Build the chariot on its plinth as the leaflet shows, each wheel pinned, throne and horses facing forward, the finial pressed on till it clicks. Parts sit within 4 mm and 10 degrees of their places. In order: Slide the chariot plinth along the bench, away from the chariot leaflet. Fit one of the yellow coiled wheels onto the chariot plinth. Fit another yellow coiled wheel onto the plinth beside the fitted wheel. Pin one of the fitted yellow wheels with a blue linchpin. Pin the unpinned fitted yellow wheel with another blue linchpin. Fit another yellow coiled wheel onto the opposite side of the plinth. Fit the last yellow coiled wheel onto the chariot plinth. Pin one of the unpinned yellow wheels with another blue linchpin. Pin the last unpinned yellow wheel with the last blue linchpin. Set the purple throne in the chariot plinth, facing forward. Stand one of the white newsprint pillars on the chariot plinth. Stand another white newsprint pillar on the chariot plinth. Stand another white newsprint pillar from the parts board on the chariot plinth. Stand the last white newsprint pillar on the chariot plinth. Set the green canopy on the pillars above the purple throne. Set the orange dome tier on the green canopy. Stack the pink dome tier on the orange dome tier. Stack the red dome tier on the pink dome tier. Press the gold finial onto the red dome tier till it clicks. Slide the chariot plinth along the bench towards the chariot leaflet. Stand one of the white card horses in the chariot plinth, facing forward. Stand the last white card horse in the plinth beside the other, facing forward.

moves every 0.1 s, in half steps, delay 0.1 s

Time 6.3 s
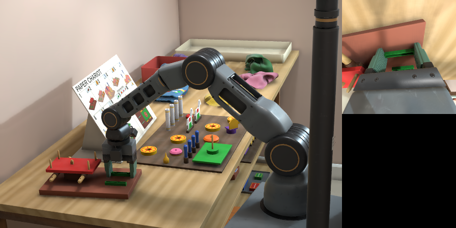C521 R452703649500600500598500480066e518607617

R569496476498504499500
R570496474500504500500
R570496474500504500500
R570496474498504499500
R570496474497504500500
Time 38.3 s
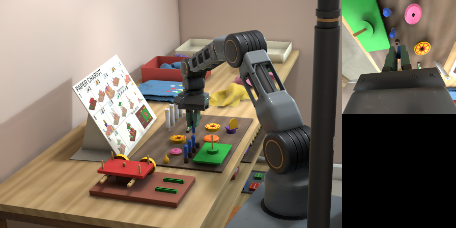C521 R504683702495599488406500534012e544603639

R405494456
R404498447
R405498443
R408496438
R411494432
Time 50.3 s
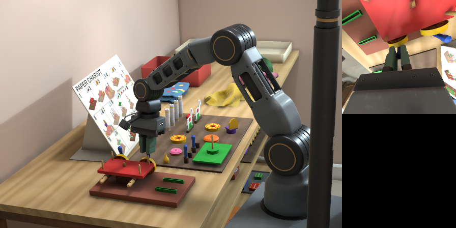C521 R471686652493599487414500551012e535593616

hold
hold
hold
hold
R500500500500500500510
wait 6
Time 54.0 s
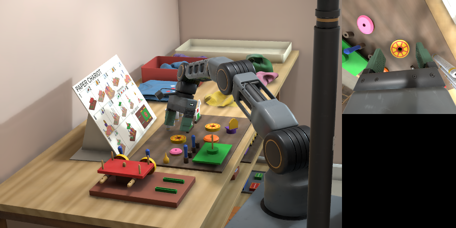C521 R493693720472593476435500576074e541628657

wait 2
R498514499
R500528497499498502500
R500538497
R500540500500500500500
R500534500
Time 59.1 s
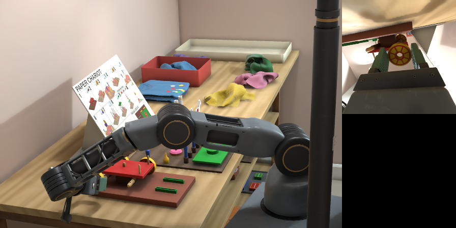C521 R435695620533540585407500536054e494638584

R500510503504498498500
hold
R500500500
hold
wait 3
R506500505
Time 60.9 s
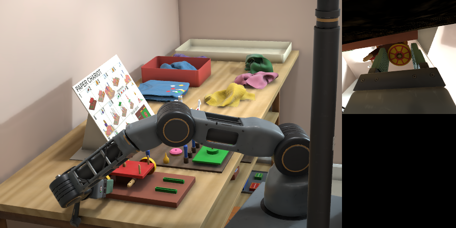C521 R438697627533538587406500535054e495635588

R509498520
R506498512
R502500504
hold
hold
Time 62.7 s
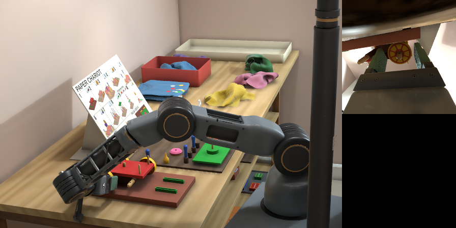C521 R439695628533538587406500535066e496633588

R492460465496500502508
R516456480486498507500
R542452499476496511500
R569444517471498513500
R581442525473502511500
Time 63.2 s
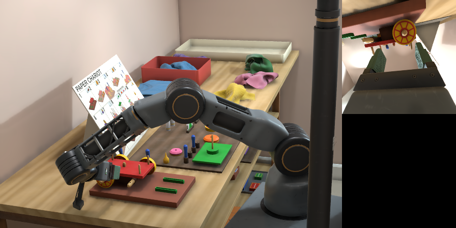C521 R446682625528552581406499533074e506614588

R587446535474508510500
R588456544475512508500
R589468555477516507500
R587478564475520505500
R579492567475526505500
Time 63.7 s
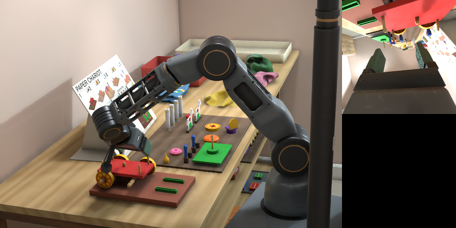C521 R469672638531571563410500544074e527594597

R568502571477528507500
R556510574478530508500
R545514578480532509500
R529518578481532508500
R521520579482532509500
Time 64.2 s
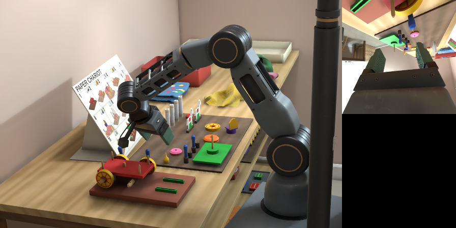C521 R483674658539584537426506567074e532593608

R511524581482532509500
R507528586483532512500
R505530589484532513500
R506528590486532514500
R511528591486530517500
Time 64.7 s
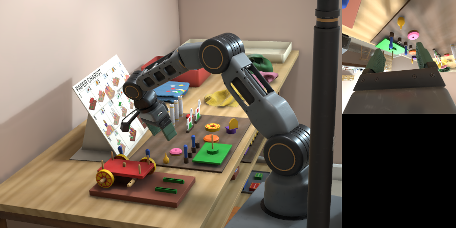C521 R485682680537592511448511585074e528603626

R516528588488530521500
R523524586489528522500
R530522584491528524500
R537518582493528525500
R543514577493528528500
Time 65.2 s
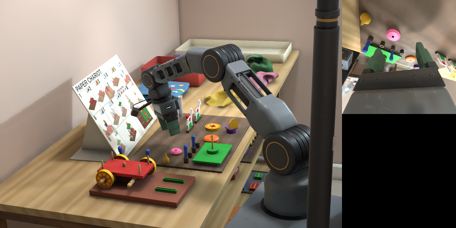C521 R491688703517598493470512595074e532613642

R552510566496526527500
R560506559497526526500
R568504556501528527500
R573506557504528527500
R572506567508526525500
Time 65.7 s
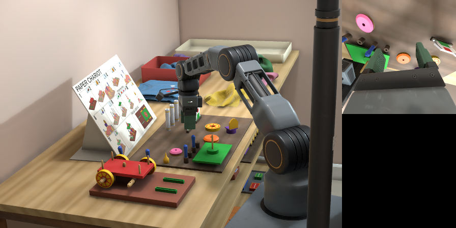C521 R508690720490599490492509599074e545614650

R568508578509524523500
R558512584509522523500
R549510582509520523500
R537508572508518519500
R528506557506514515500
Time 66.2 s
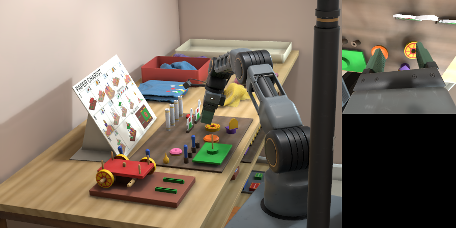C521 R522692741469595502511502599074e556624659

R517504540506510512500
R511502524504506508500
R504500511
hold
hold
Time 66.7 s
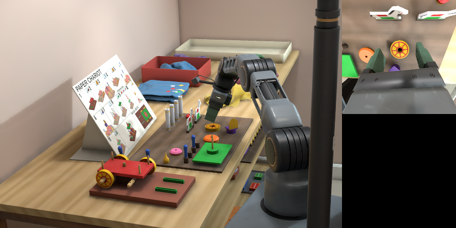C521 R525693747463593506515500599074e558629662

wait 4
R498514499500502500500
R500528497
R500538497
R500540500
R500534500
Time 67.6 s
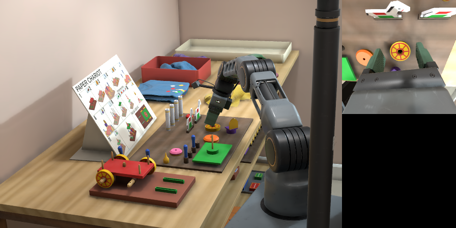C521 R525699746463593506516500599074e558631663

R500526500
R500512500
hold
hold
R500500500500500500477
hold
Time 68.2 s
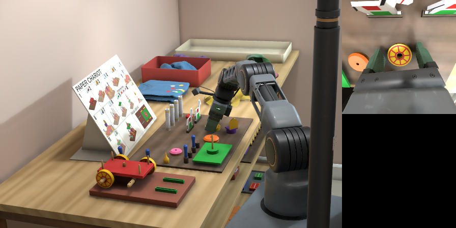C521 R525704746463593506516500599074e558632663

hold
hold
hold
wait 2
R500500500499500502495
hold
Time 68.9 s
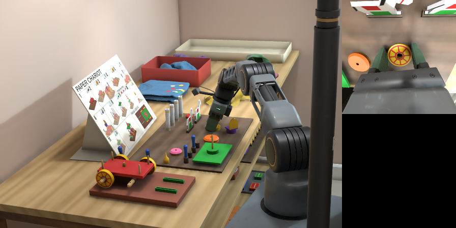C521 R525704746463593506516500599055e558632664

R500500500500500500500
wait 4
R500488500
R498474499
R497456495500498497500
R490446487499494494500
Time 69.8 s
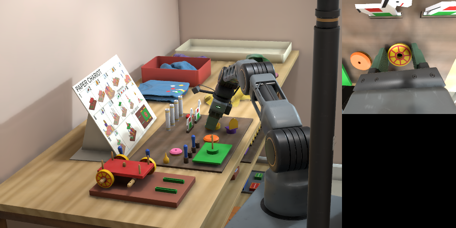C521 R524700746463593506516500599055e558630663

R473438473500490490500
R455436461499486489500
R437440451500484487500
R426452445499482486500
R416470442500482484500
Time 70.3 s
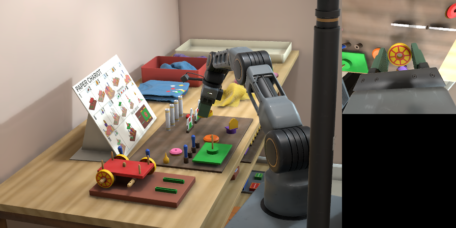C521 R514684737472596502505499600055e550618655

R410488442500482482500
R412504441500480482500
R415516436499480479500
R420520430501480477500
R425520424502480476500
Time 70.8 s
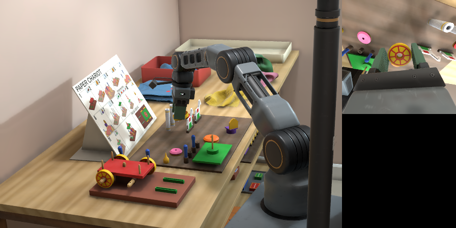C521 R491684720490599499487500599055e536617648

R434514420502478476500
R437506415503478474500
R442498409506480474500
R449488407506480474500
R455480406509480474500
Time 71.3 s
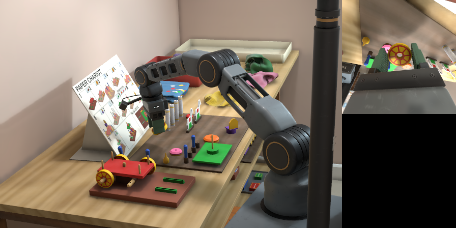C521 R474686697513599503468501595055e524614636

R461472406510480475500
R468466404512478476500
R475462404513478477500
R478464404518478478500
R476470403519478480500
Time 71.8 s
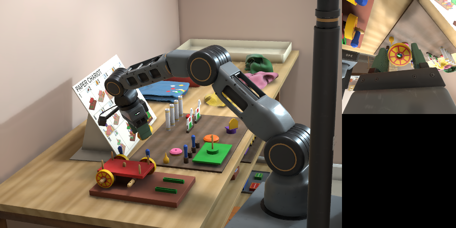C521 R465677672533593519450500587055e519606619

R470480404519476480500
R463492406520476482500
R462500407521474484500
R465506407523474485500
R469514408521472486500
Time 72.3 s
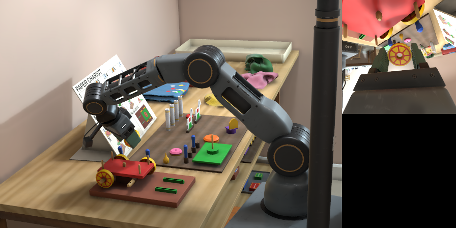C521 R457674646540580545431494572055e514605603

R475520407521472486500
R481524410521474486500
R484530412521474484500
R490540417522476482500
R497550428522478482500
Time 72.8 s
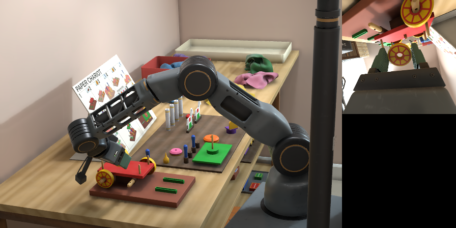C521 R451680622535563569415491551055e508610588

R510556449522482482500
R520558470521484481500
R523550485517490483500
R521538494514494486500
R516526500510496490500
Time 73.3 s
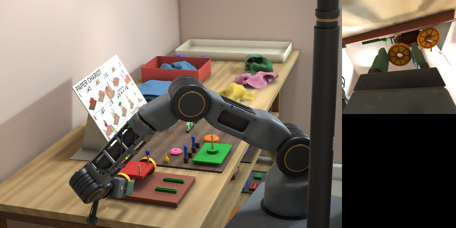C521 R455694612533543584407498538055e503619580

R510516500506496492500
R504508501
hold
hold
R500498500
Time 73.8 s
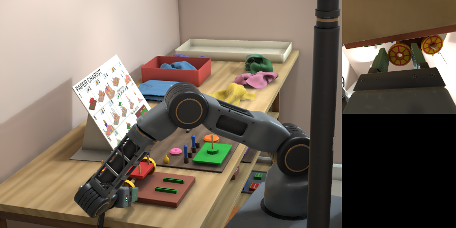C521 R457697612533538587407500536055e502621580

hold
hold
hold
R502500507
R504500514502498501500
R506498515
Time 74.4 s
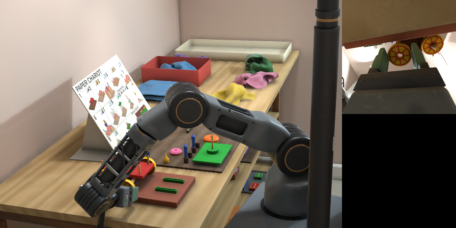C521 R457697613533537587406500535055e502620580

R504498511
R502500510
R504502511
R506500512
R507500516
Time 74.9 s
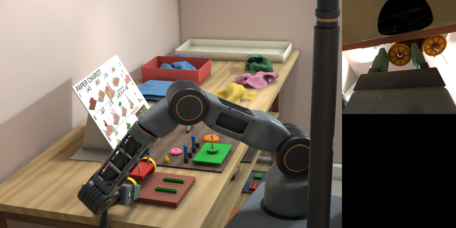C521 R458697616532537587406499535055e503619582

R509500520
R509500523
R508500522
R508500519
R504498511
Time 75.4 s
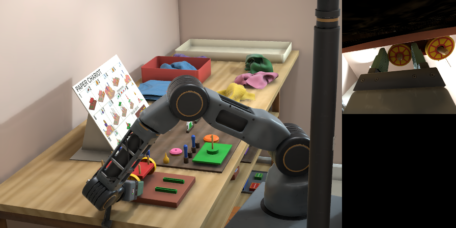C521 R460697622532537587406499535055e504617585

hold
R500500500
hold
hold
hold
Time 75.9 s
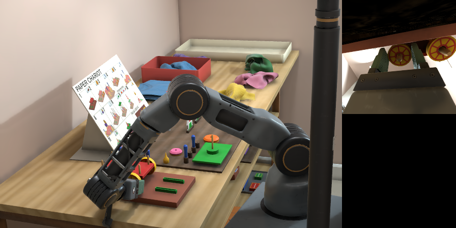C521 R460697622532537587406499535055e504617585

hold
R500500500500500500511
hold
hold
hold
hold
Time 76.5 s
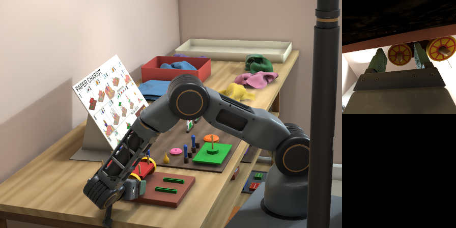C521 R460697622532537587406499535066e504617585

hold
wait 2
R496488489
R492476478
R488466467
R487460469496502502495
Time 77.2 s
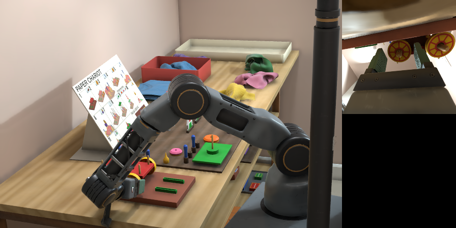C521 R459694619532537587406500535066e505616583

R498454490486508504500
R512452520477514509500
R524446550473518511500
R530442568474520510500
R534450582474520510495
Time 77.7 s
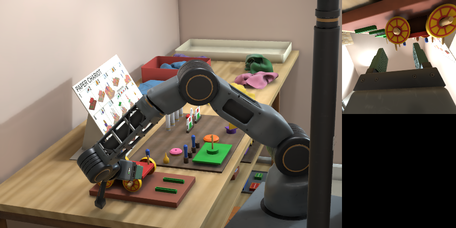C521 R461682621537551578410500543061e511607587

R536466589476520511500
R534482595477520512495
R534494597479520514500
R538502598480520515495
R542508597482520516500
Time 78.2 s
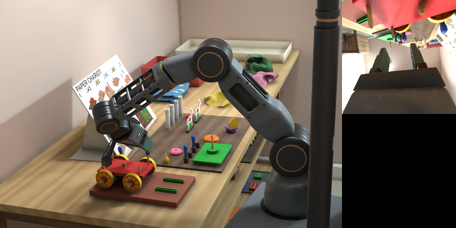C521 R470674648543573554420502560047e523598604

R546512592483520515495
R549516589483520515500
R556516587483520515495
R563516585483520517500
R566514580486520517495
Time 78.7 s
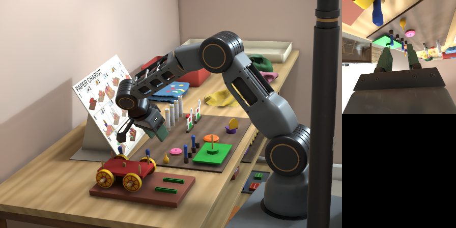C521 R484678672540586532433503574036e530597618

R569514574488518518500
R569514567490516518497
R567512560490516518500
R557508547493514515500
R545506537494510513500
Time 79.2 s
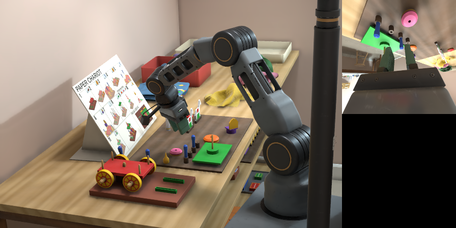C521 R502682691529594517445502583028e539596627

R532504524497508510500
R520504514498506509500
R508502506
R503500503
hold
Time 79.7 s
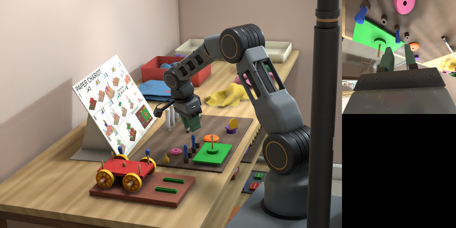C521 R508683695522597513449500586028e543596628

hold
hold
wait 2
R501514498
R503528500
R503538500498500499500
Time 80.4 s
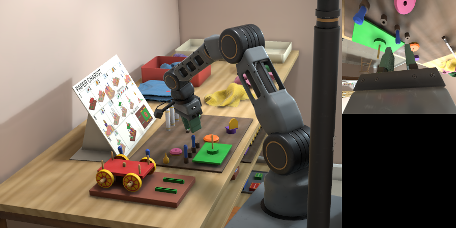C521 R508686695522597513449500586028e542596629

R500538500
R500534500
R500524500
R500514500
hold
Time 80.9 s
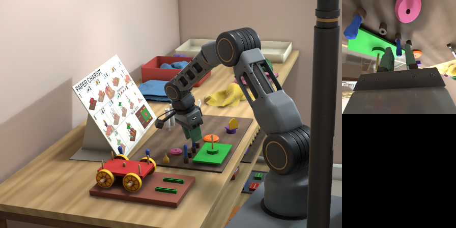C521 R508693695523597513449501586028e540599632

hold
R500498500500500500482
hold
hold
hold
hold
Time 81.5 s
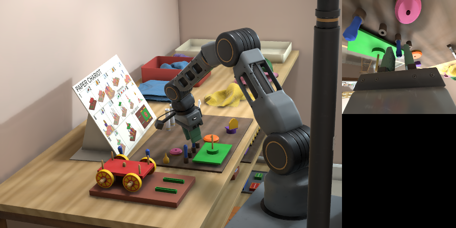C521 R508693695523597513449501586015e540599632

hold
R500500500500500500497
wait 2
R500488500
R500474500
R500460500
R495456496500502500500
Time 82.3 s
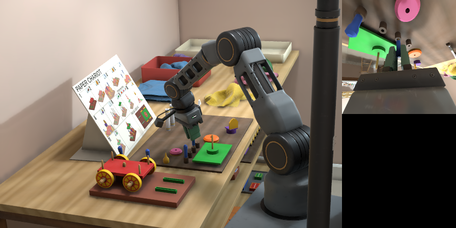C521 R508690695523597513449501586012e541597630

R475462483500512500500
R455474463498522499500
R437482444498524499500
R430484427498522499500
R433482414497520500500
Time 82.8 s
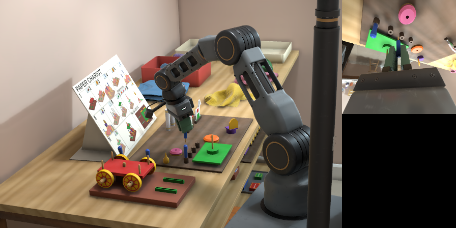C521 R498682686525596509462501593012e537596625

R444478408499518502500
R460474400500516503500
R472470395499514504500
R476468393501512506500
R475468397501510506500
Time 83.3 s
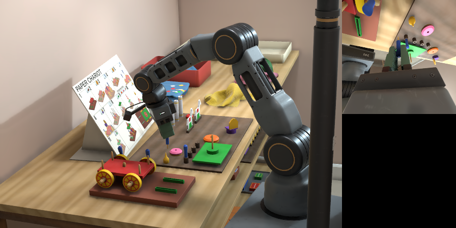C521 R486675660524597505477501597012e539590612

R466470400497512503500
R452474407496512502500
R428482423497512500500
R410494442498512499500
R398508458498514496500
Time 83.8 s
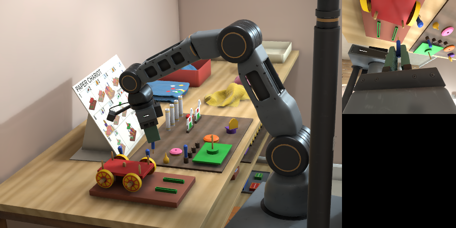C521 R473668636523597502487501599012e534591605

R396516466499512494500
R401526476500512497500
R411532482501510498500
R426534489500508500500
R441532493502506501500
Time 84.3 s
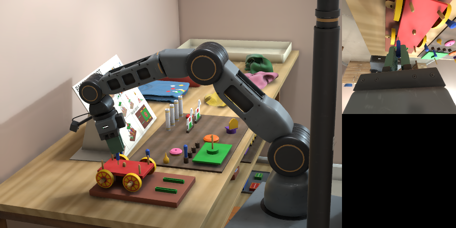C521 R447674628527596500498501600012e513607607

R459526500502504501500
R475520503502504501500
R489510501
hold
R500500500
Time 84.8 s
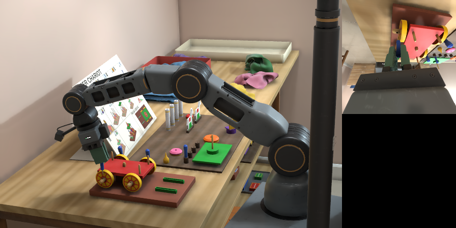C521 R440679628526597500501500600012e508614607

hold
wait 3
R497506500
R496512499
R497516497497498500500
R498514499
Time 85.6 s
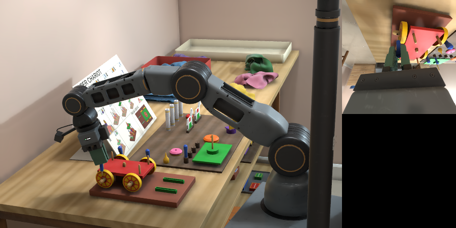C521 R439681627526597500501500600012e507615607

R502510501500500500500
R500510500
R500510500
R500512500
R500514500
